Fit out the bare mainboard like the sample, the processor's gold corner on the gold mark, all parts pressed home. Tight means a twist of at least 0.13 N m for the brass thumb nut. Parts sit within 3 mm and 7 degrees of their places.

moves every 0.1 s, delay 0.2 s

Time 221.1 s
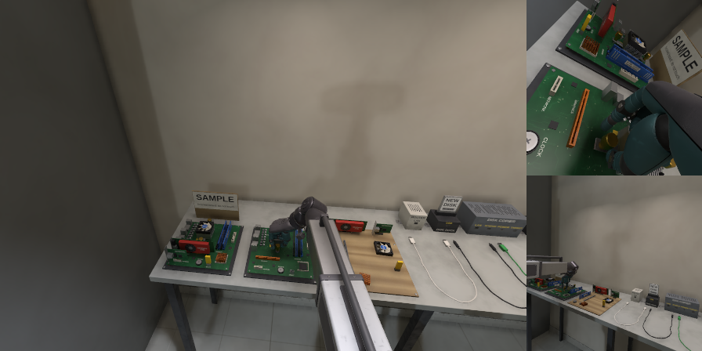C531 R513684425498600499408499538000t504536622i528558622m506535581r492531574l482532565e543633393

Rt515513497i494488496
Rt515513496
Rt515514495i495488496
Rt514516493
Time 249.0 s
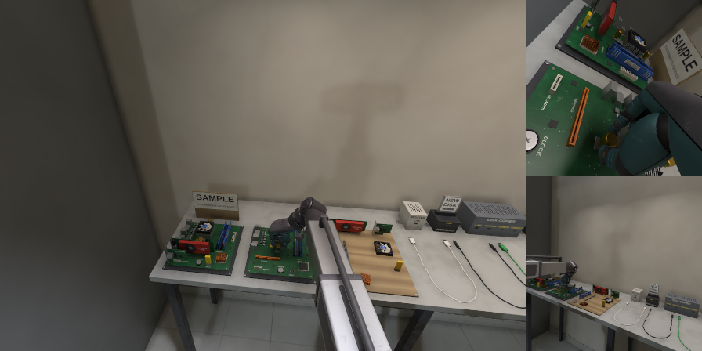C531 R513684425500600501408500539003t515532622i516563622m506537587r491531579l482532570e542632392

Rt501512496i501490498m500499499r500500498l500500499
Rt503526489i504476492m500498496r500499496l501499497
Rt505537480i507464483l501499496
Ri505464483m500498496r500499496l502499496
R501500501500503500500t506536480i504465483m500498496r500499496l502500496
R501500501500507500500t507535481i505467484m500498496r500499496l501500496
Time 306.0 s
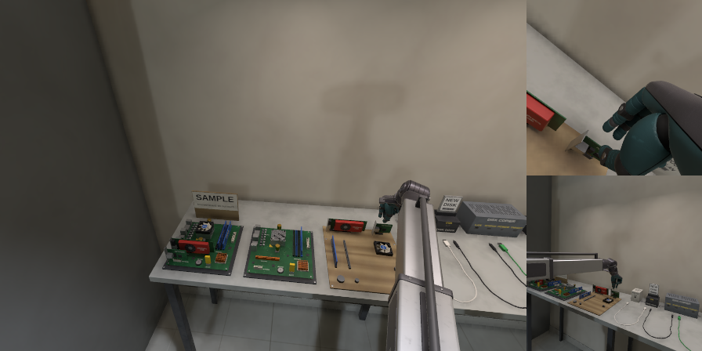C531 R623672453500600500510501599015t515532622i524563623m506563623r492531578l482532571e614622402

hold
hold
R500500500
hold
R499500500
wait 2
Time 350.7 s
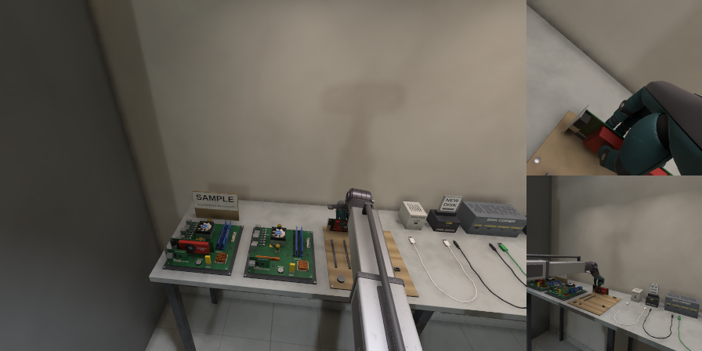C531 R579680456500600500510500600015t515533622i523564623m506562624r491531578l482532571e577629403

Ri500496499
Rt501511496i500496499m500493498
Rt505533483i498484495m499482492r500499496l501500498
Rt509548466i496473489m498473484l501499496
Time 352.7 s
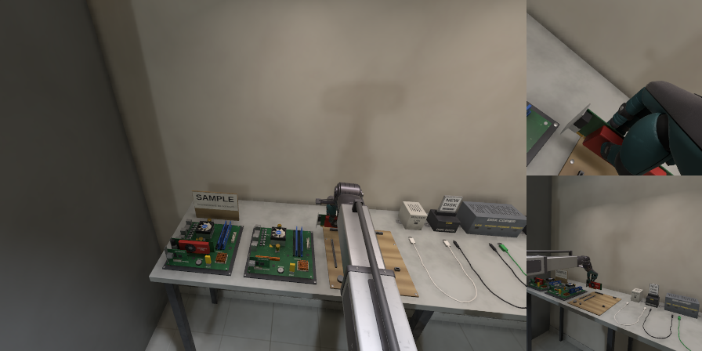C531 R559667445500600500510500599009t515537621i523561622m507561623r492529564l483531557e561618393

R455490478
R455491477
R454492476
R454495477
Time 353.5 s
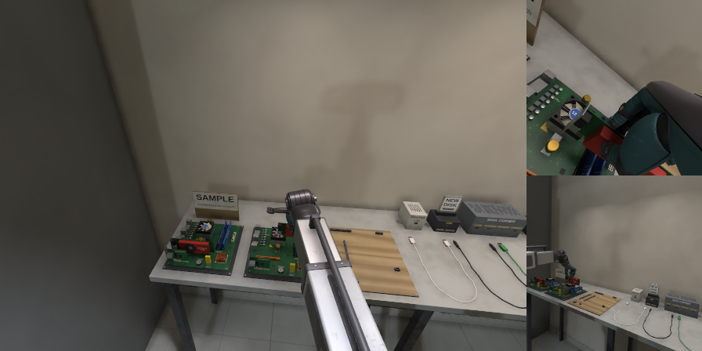C531 R517662423500600501510499599009t515537621i523561622m507561623r492529564l483531556e526614371

R463517481
R471523485
R484521492500500500500
R494516497
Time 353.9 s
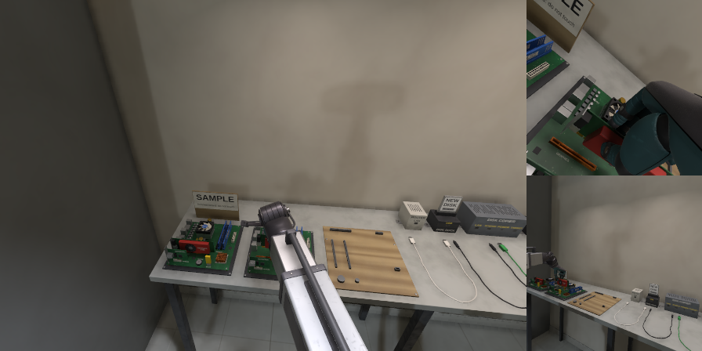C531 R503669415500600501510499600009t515537621i523561622m507561623r492529564l483531556e512620363

R499509500t510548461m497468479
hold
hold
hold
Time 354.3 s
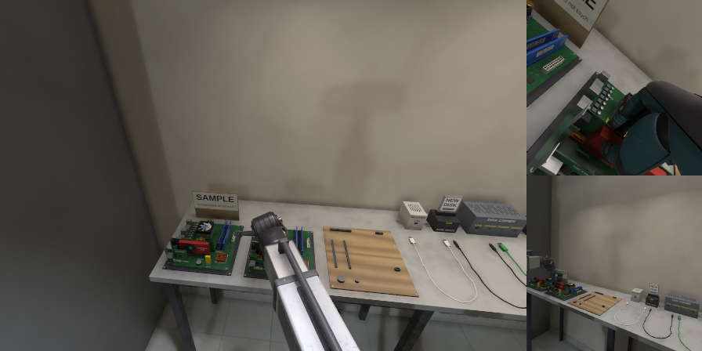C531 R501673414500600501510499600009t515537621i523561622m506561623r492529564l483531556e511624362

hold
hold
R502499500
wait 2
R501499501
hold
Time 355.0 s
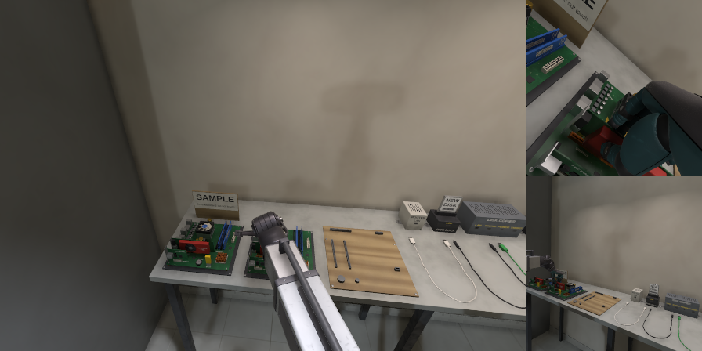C531 R501673414500600501510499600009t515537621i523561622m506561623r492529564l483531556e511623362

hold
R500501500499500499500
R499503500499500498500
R499504500
R500503501500500499500
R501503501
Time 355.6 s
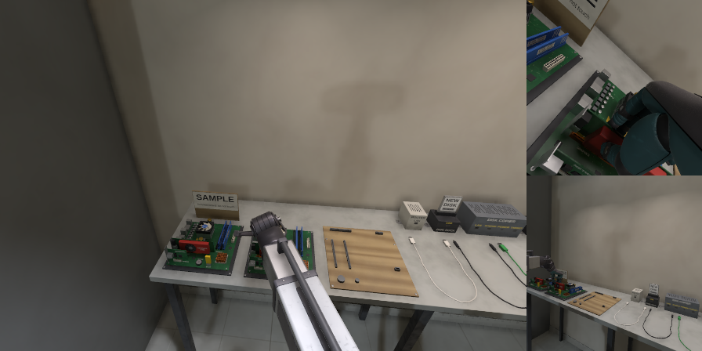C531 R501674414502600500510500600009t515537621i523561622m506561623r492529564l483531556e510624363

R501504500
R501505500
R501505501
R501505501
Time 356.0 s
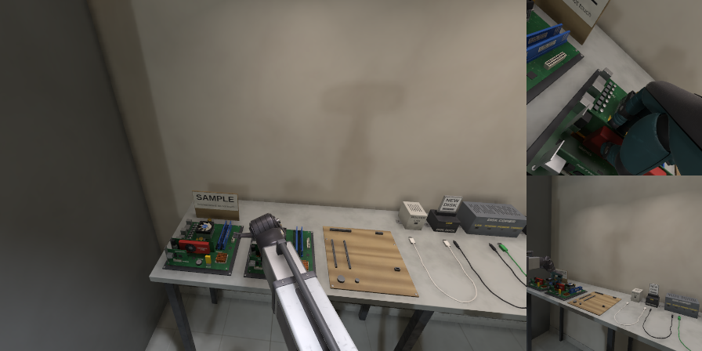C531 R501676414503600500510500600009t515537621i523561622m506561623r492529564l483531556e509625363

hold
hold
R501506501
R501509501
R501510501t510547462m498468478
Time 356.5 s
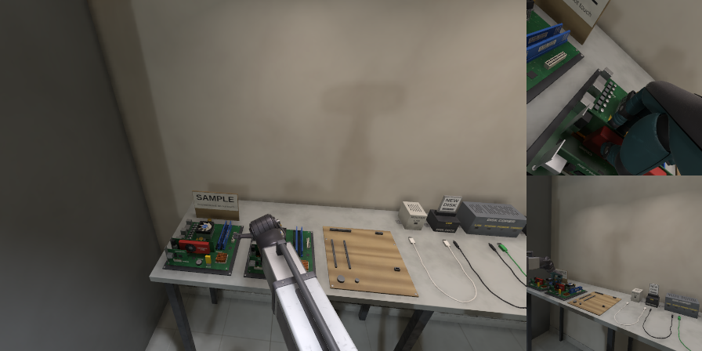C531 R500676415502600500510499600009t515537621i523561622m506561623r492529564l483531556e509626363

R501512501t511549458i496469486m498470480
R501513501
R501514501
R502511501
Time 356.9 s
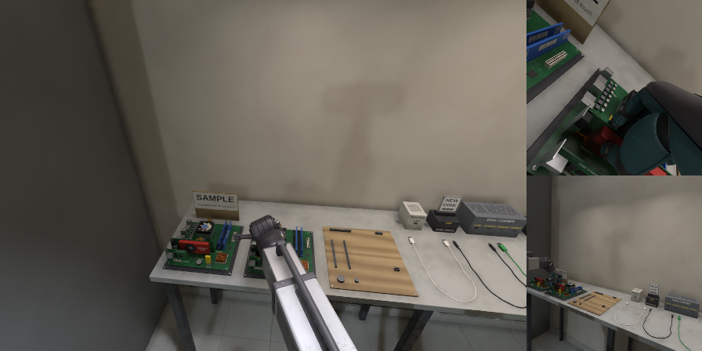C531 R500678415502600501510499600008t514537621i522561622m506561622r492529564l483531556e509627364

hold
R502505501
R501499501
R501499501
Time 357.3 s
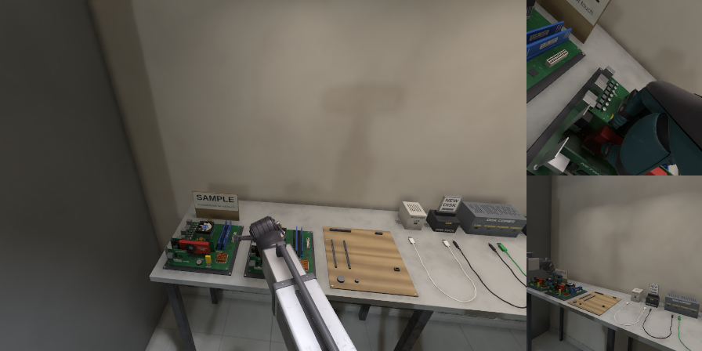C531 R500678415502600501510499600008t514537621i522561622m506561623r492529564l483531556e509627364

hold
hold
R502499500t505530484i498484495m499483492r500500499
Rt500499500i500499500m500499500r500500499l500500499
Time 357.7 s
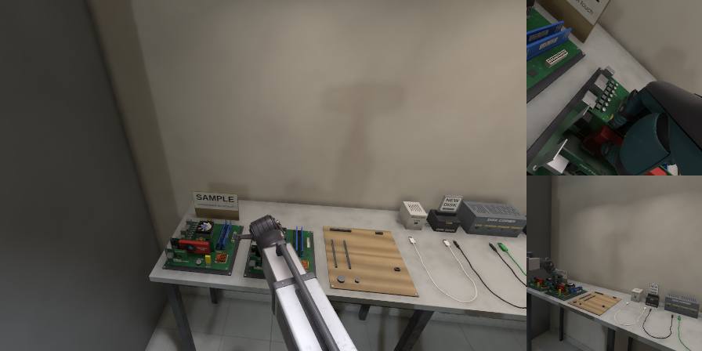C531 R500677414502600500510500600009t514537621i522561623m506561623r492529564l483531556e509627363

Ri500501500m501500500r499500500l499500500
Rm501500500r499500500l500500501
R501499501t500501499i500501500m500501499r500501500l501500501
Rt500501499i500501500r501500500l501500500
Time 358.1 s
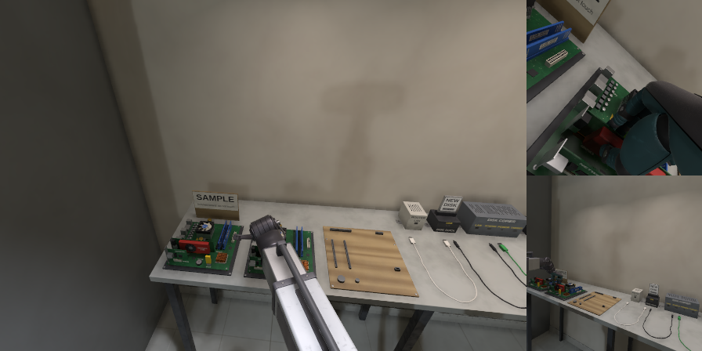C531 R501677414503600500510500600014t515534621i523563623m506563624r492529564l482531556e510626363

Rt500497499i500505499m500505499l501500501
Rt500492500i500507500m500506500r499501504l500500506
Ri501506500r499501506
R501498500t500496501i501502500m500501500l499501510
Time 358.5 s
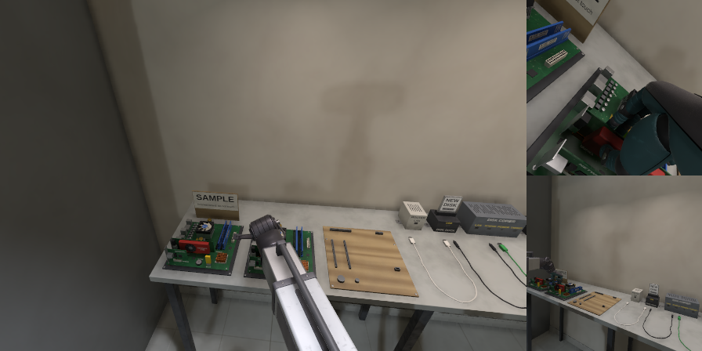C531 R501677414503600500510500600021t514531621i523567623m506567623r493529565l483531558e509626363

R501493500t501500501i501499500m500499500r499500503l500500505
R501489500i500498500m500498500r499501503
R501489501i500498500r500501503l500501502
R501491501r500501503l500501502
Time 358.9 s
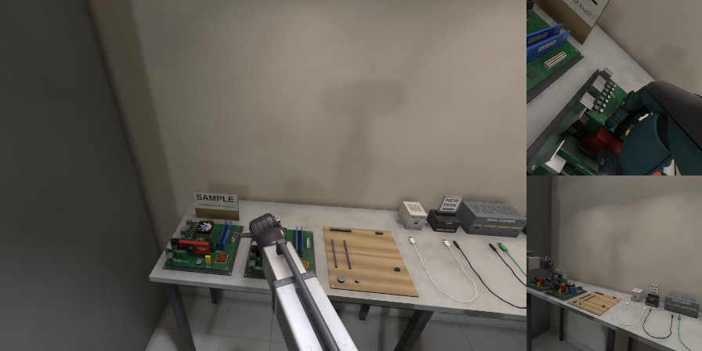C531 R501673414503600500510500600025t515528622i523568623m506568623r491530573l482531565e509624363

Rr500501503l500501502
Rl500501502
Rr500500503l501500504
hold
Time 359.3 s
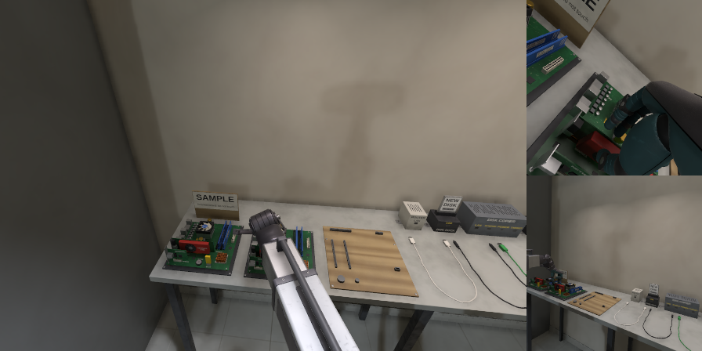C531 R501672414503600500510500600024t515528622i524567623m506567623r492532576l481532567e509622363

R504498500t500496500i500504500m500504500l500500501
R509496499t500493500i500507500m500508500l500500501
R516492496500500501500t500490500i500510500m500510500
R525488494t500489500i500511500m500511500
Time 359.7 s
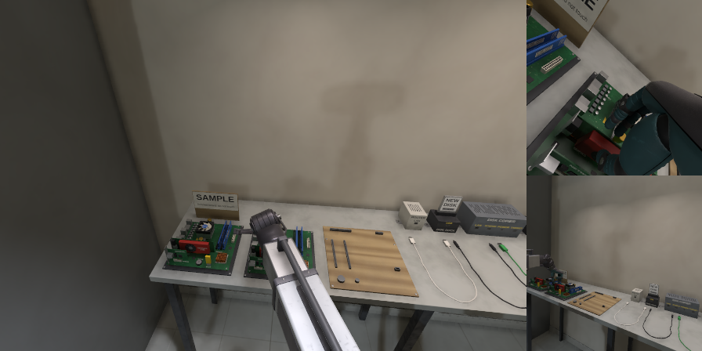C531 R503671414502600500510500600035t515523622i524572623m506573623r492531578l482532570e511621362

R532485493t500489500i500511500m500511500
R533483492t500489500i500511500m500511500
R534483492500500501500t500489500i500511499m500511500
R535483492t500488500i500510499m500511500
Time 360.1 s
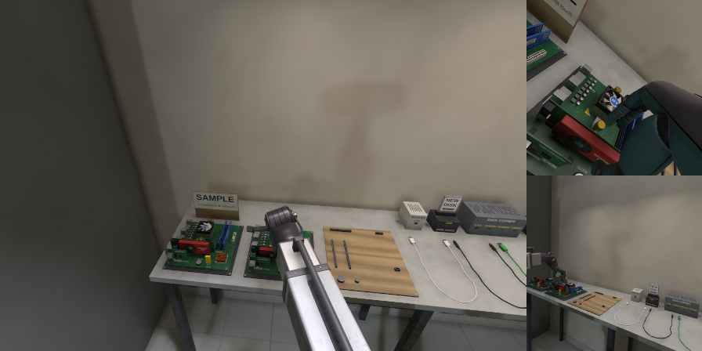C531 R515665411502600500510500600059t515511622i524585623m506585623r492531578l482532571e521616359

R534484492t500488500i500510498m500511500
R532484493500500500500t500489500i500510498m500511500
R527486494t500490500i500509498m500510500
R520490496
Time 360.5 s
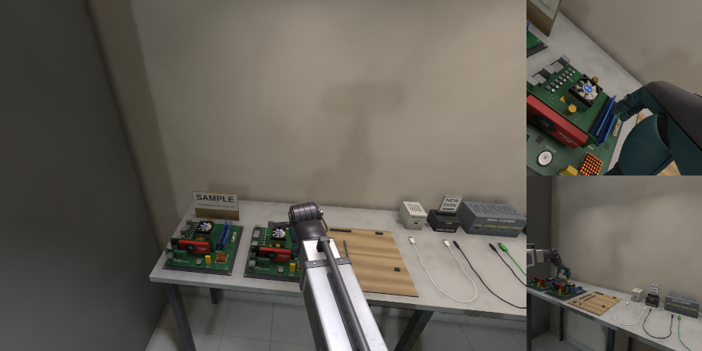C531 R531656407501600500510500600090t515495622i524600620m506601623r492531578l482532571e534610355

R512495498
R505498500500500500500
hold
hold
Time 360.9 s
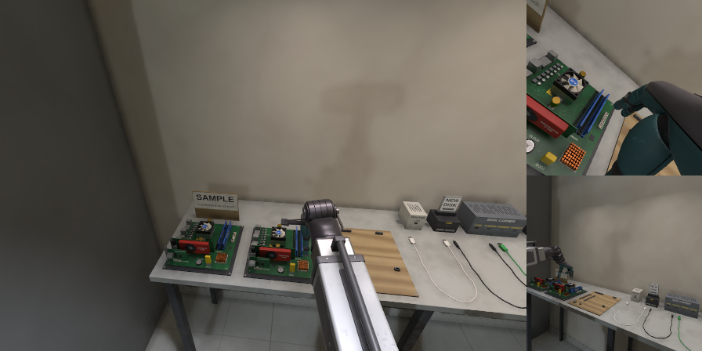C531 R535654406501600500510500600093t515490622i524604619m506605623r492531578l482532571e538608353

hold
hold
R500501501
hold
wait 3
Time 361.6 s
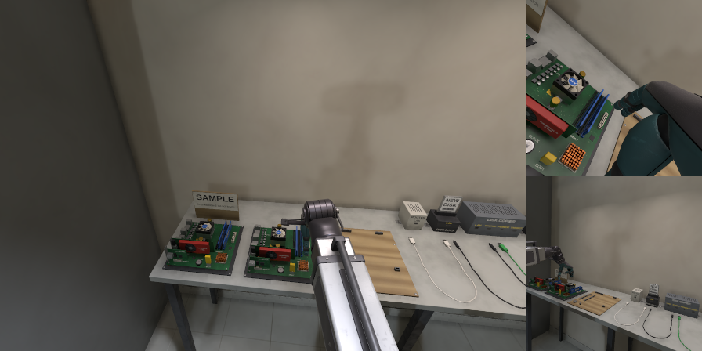C531 R535654406501600500510500600093t515490622i524604619m506605623r492531578l482532571e538608353

hold
hold
hold
hold
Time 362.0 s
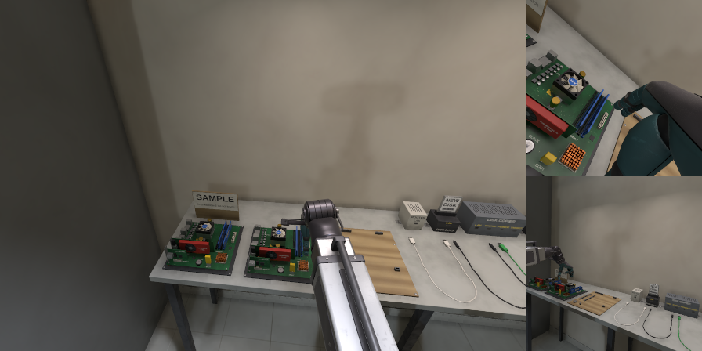C531 R535654406501600500510500600093t515490622i524604619m506605623r492531578l482532571e538608353

hold
hold
hold
hold
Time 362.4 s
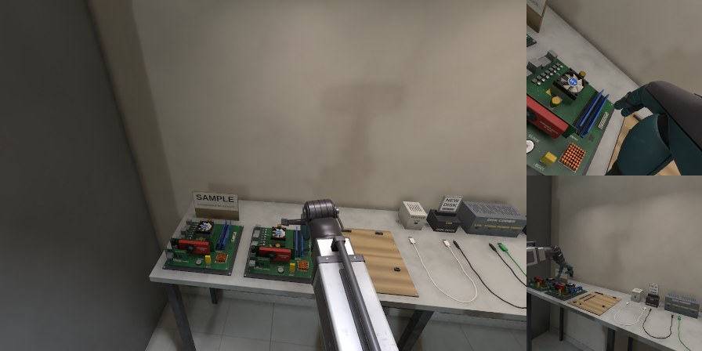C531 R535654406501600500510500600093t515490622i524604619m506605623r492531578l482532571e538608353

done
